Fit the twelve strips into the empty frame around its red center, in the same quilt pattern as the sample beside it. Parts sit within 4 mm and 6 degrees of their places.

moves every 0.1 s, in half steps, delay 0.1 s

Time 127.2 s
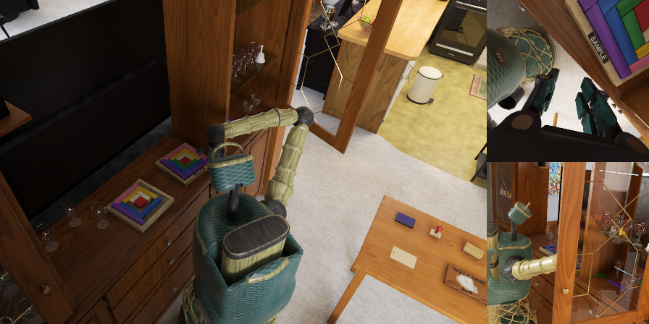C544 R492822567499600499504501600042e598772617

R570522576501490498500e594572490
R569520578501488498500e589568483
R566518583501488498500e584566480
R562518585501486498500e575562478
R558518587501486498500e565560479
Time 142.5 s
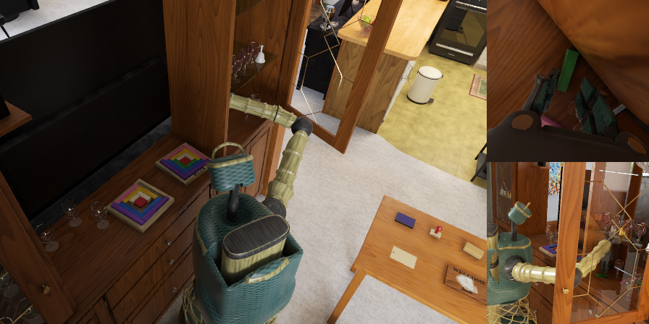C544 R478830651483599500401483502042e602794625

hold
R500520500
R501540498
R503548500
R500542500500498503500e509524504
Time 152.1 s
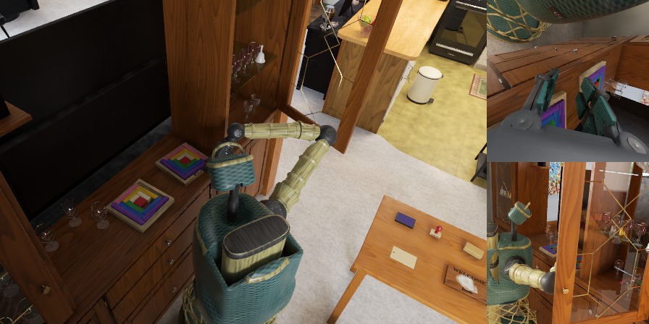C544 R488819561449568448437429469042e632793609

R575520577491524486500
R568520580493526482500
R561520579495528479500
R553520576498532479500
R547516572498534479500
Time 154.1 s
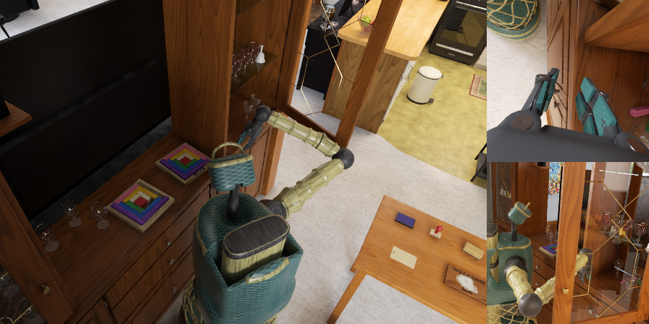C544 R529833630464593499435476572042e658816592

R500502557501536486500
R495502558499536487500
R489500559500536490500
R481502560500536490500
R473500560498538489500
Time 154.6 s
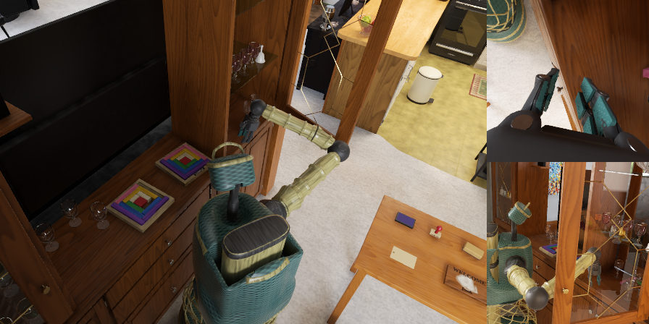C544 R529834646476597508461483590042e651808598

R465498561497538490500
R457498562499536492500e436456540
R447498563498536493500e426456543
R437498563495538494500e415452544
R427496563495538494500e405450545
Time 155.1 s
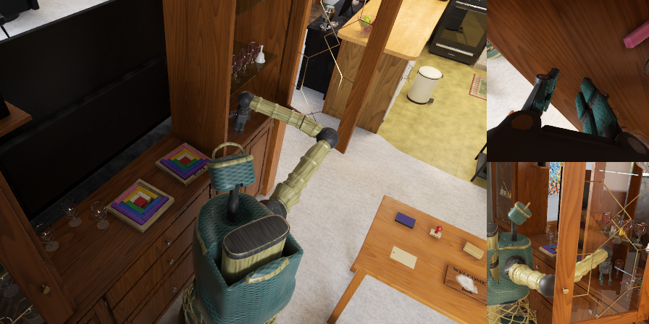C544 R517834664487599510494489599042e635796608

R418496564496536495500e395454545
R413496565496536495500e389458543
R408496564494534495500e383464541
R405494559494532495500e380470536
R403494558495532496500e376478531
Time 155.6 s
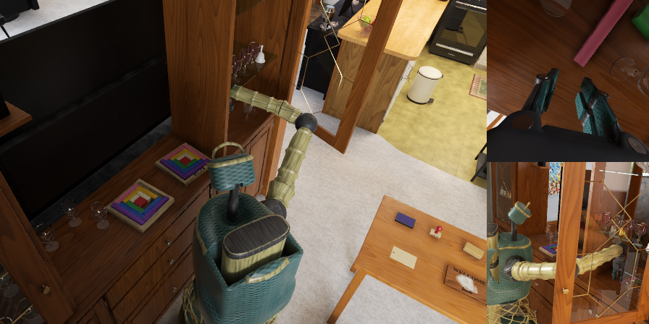C544 R495833682496600505527496596042e606784620

R407496556495530496500e377484526
R412496549494528498500e383490521
R424496539496522499500e399496515
R444496529498516499500e423502510
R469496515
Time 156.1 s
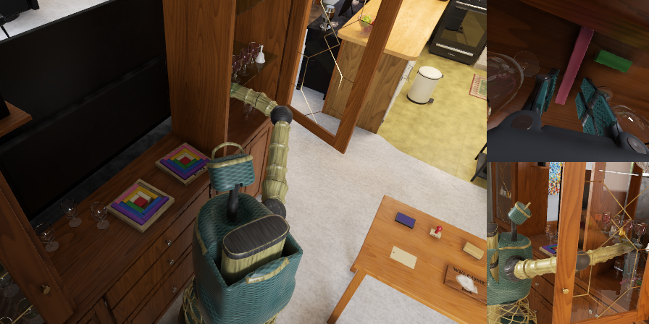C544 R473832695500600500550500586042e573780627

R488500503500502500500
hold
R498498499
R498498499
hold
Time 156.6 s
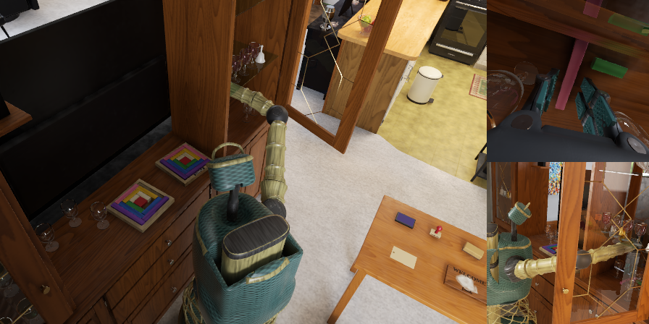C544 R470832696500600499552501585042e568781627

hold
R500498500
hold
R498498499
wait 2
R502518501
R503534502
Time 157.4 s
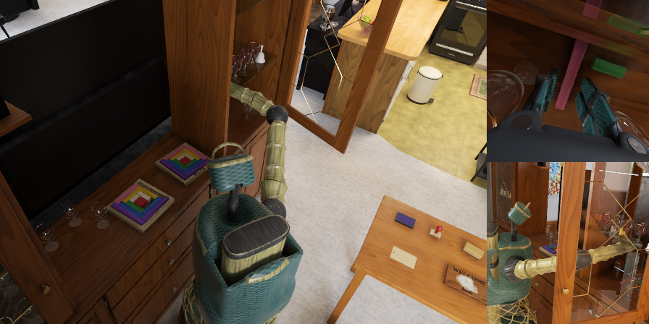C544 R470832696500600499552501585042e567781627

R503540502501502498500
R503534500
R501524498
R501516498
R500508500
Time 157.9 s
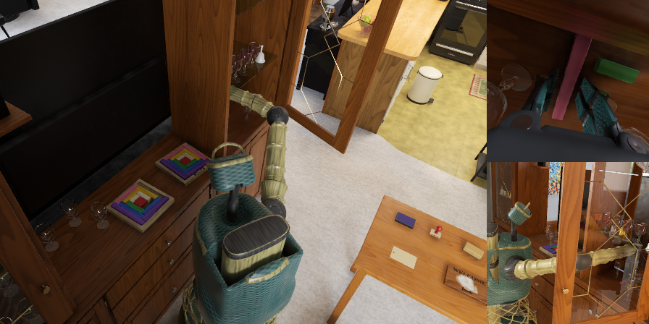C544 R471841697501600500553500585042e569783628

hold
R498498499502500501475
hold
hold
R498500499
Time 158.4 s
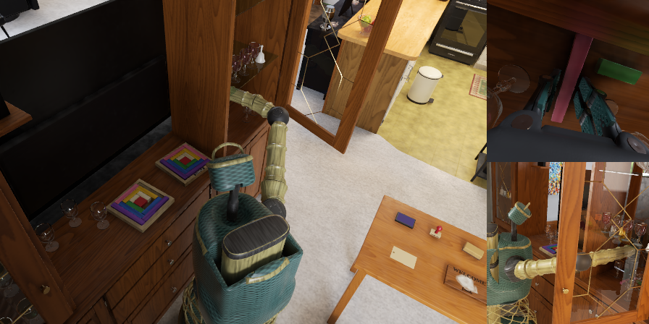C544 R471842697500600501553499585026e569783628

hold
hold
R500500500500500500494
hold
R500502500
Re502508504
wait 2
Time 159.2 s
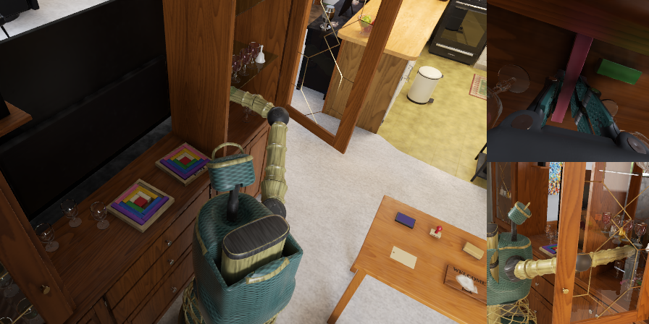C544 R471842697500600501553499585023e569784629

hold
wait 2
R498480499498500499500
R502460497
R518456486
R537466473
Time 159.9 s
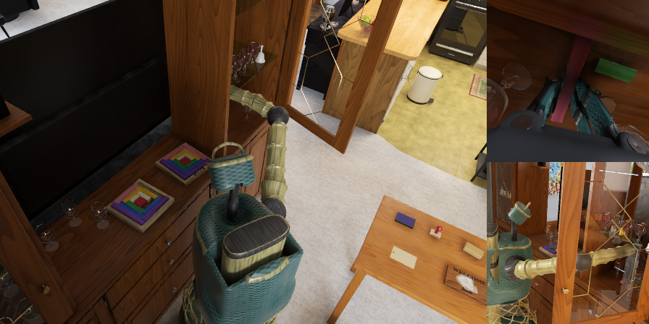C544 R471838697500600500553500585023e569782628

R564474457e582492486
R581486443e603500481
R588492438e607502476
R586494437e603506474
R586498434e601510470
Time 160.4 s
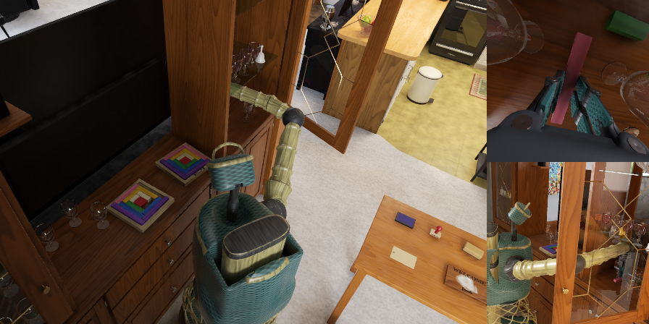C544 R488832685500600501553499585023e591780623

R587500432e602514466
R586500429e598520465
R583502427e593526464
R580504425e590530462
R577502422e587532459
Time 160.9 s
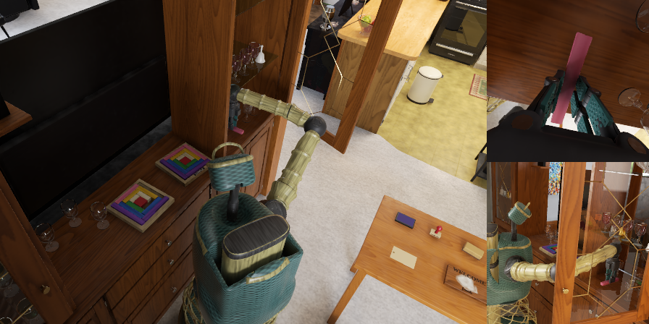C544 R512833666500600501553499585023e619785613

R569502416e581536460
R561500411e573538462
R551500403
R540500398
R522498395
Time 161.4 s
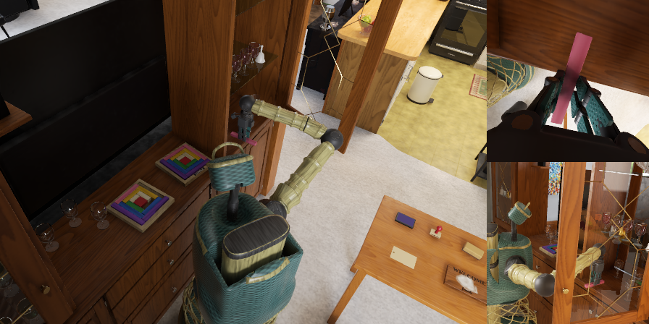C544 R530833642500600501553500585023e641795602

R506496393
R490494391e510500490
R479494393e497488498
R468492395e485472504
R460490399
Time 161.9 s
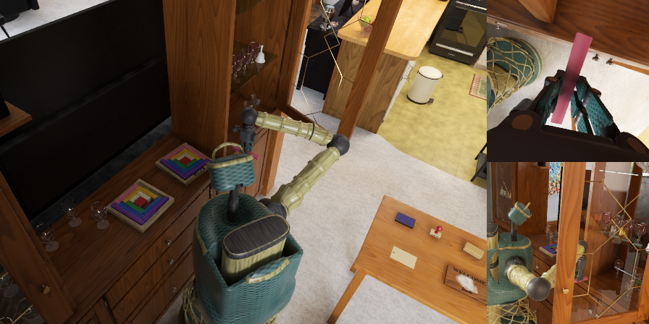C544 R530832613500600501553499585023e647796597

R451492402
R445490405
R437490409
R431490415e427424516
R422488420e414422516
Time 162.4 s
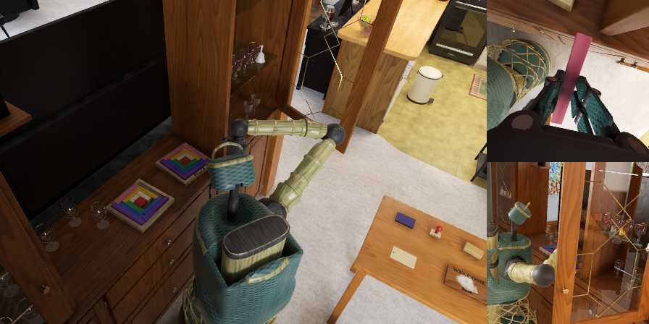C544 R517830587501600500553499585023e636780599

R417488427e403420513
R410490434e394418509
R405490440e386422506
R401490449499498502500e383432504
R400490454e381440500
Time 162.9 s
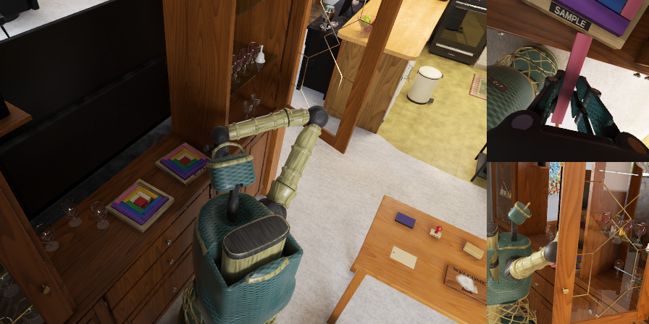C544 R495827568501600500553499585023e608757602

R396490459e381446497
R392492461e380454494
R393494464e380462491
R392494465e382468488
R393494466e385474485
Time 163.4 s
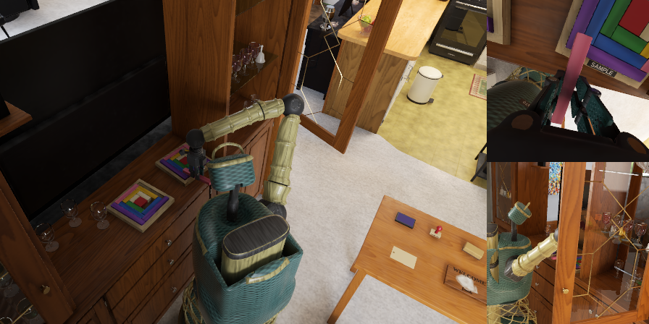C544 R467824557501600500552500585023e575743601

R392494468e386480483
R392496468e388486480
R392498468e391490477
R392502468499498502500e392496475
R394506469e395502475
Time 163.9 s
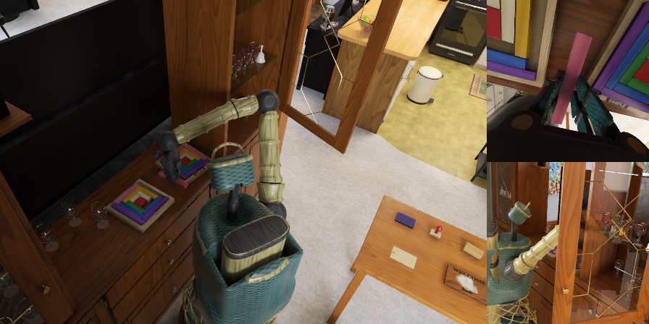C544 R438823548501600500552500585023e544738595

R402512471e403506476
R416518473e417510478
R443528483e439512488
R473534493e467512498
R491522498
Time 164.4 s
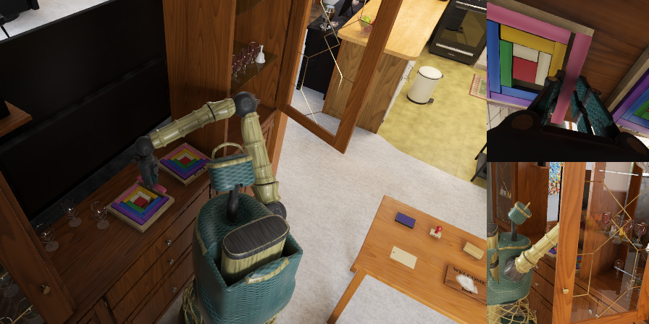C544 R415827542501600500552500586023e520739590

R497508498
hold
hold
R502508501504500505500
R504516501507500510500
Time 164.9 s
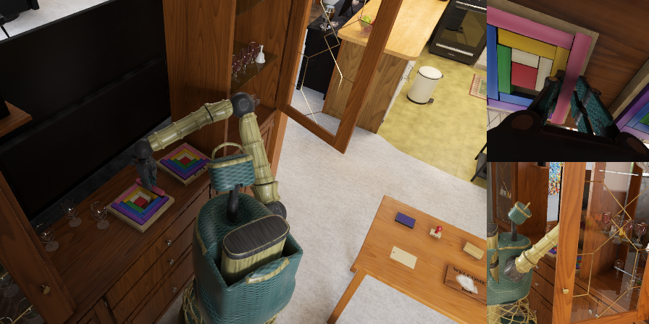C544 R414830541500600499552500586023e519740590

R504516498507500510500
R504512495504500508500
R501510496
R501508496500500500510
R500504497500500500509
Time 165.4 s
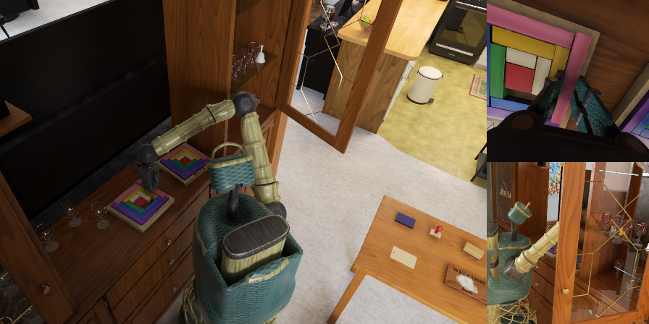C544 R415834541493600504552500586023e521738588

hold
hold
R500498500
R503480502e509498502
R510462507501498498494e522494504
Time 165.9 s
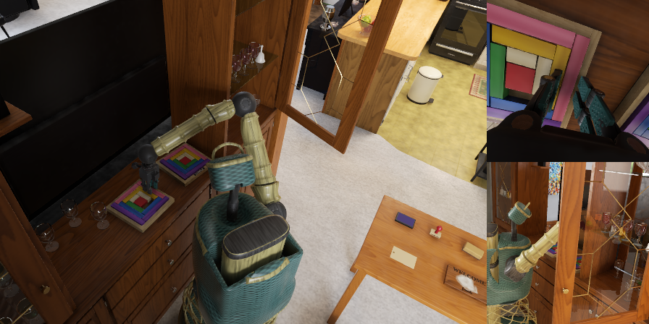C544 R415834540493600504552500586032e521738588

R533462522503494500500e547496514
R560474539503488500500e570500529
R579486551503484500500e588508539
R587494557504482498500e596514541
R590500556504482498500e600518539
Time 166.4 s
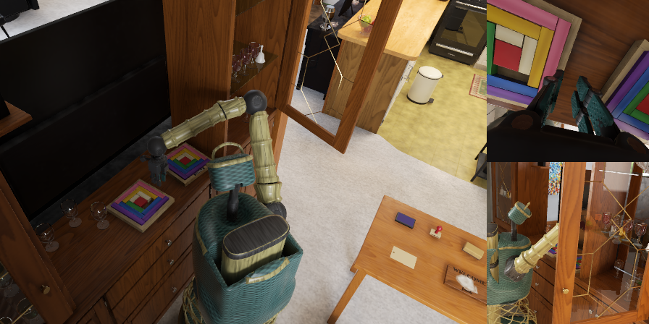C544 R427826548493600505544499590026e536738594

R590502556504484498500e602522537
R591504555504484498500e604526534
R590504553503484500500e606530528
R591502552503486500500e611534524
R594502551503486500500e612540520
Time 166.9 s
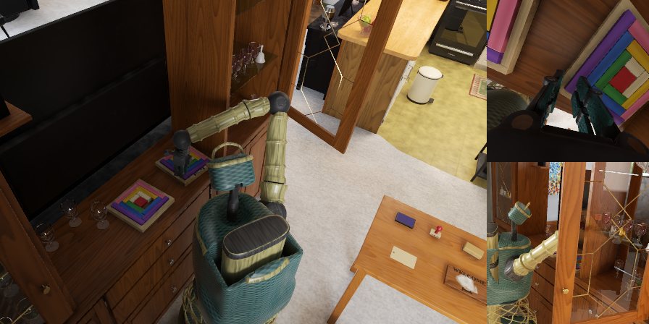C544 R452827564492599507529496595026e565744604

R592504550504486501500e615544515
R593502549504486501500e616548511
R593500549504488501500e618554505
R593502549504488501500e620562499
R594502551504488501500e619568493
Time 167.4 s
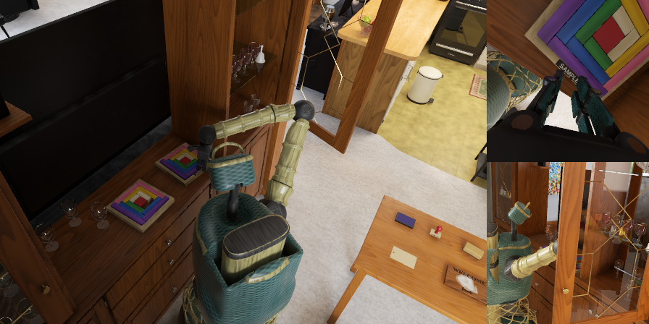C544 R477828577488599509517493598026e598758607

R593500553504488501500e615574488
R589500555504490501500e611578484
R585500560504490501500e603582481
R580500566504488501500
R574502574504486498500
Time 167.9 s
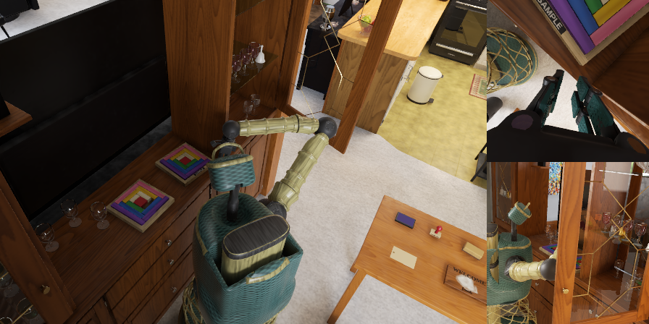C544 R503828592485598511506490599026e630779604

R562502585505486496500
R546502593506486495500
R528504600506486492500
R510506604506486492500e493514512
R489504606506486492500e473498523
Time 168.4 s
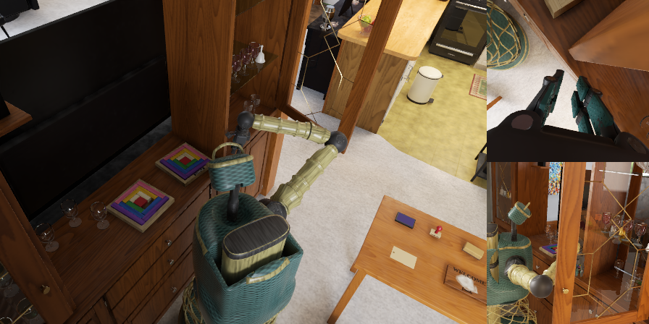C544 R518830616485598513492486599026e644795600

R476504604503486492500e459484529
R461502600505486494500e448476534
R450502595504486495500e440472535
R441502591504484495500e433472538
R437502590504486498500
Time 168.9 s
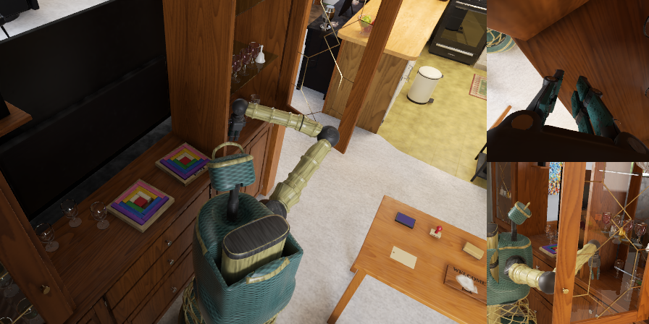C544 R511831644489599513478485596026e633791608

R431500588503486500500
R428500584503486500500e418478537
R428500584504488498500e416484537
R428502584504490498500e412486535
R431502584504492495500e410486531
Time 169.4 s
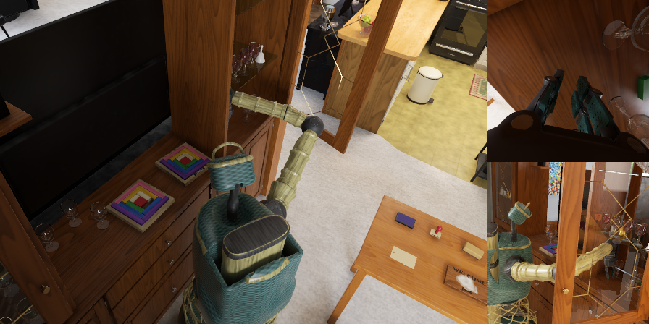C544 R494832667490599513465484592026e611785618

R435500586505494494500e404488529
R441502591506498492500e401490527
R449502597508500489500e396490523
R459504599509504484500e394492519
R467502595510508483500e395494515
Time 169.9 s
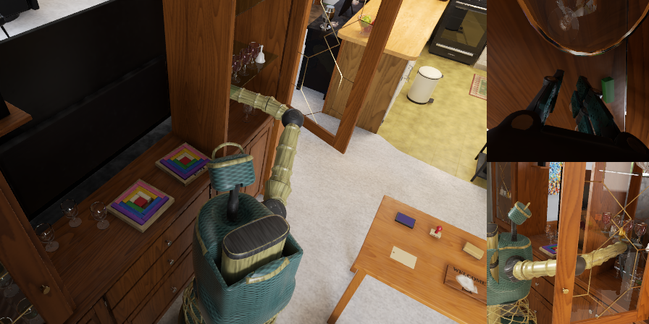C544 R479833692497599515460485590026e585782625

R479502579510508483500e411496509
R489502559511508485500e434498506
R494500532
hold
hold
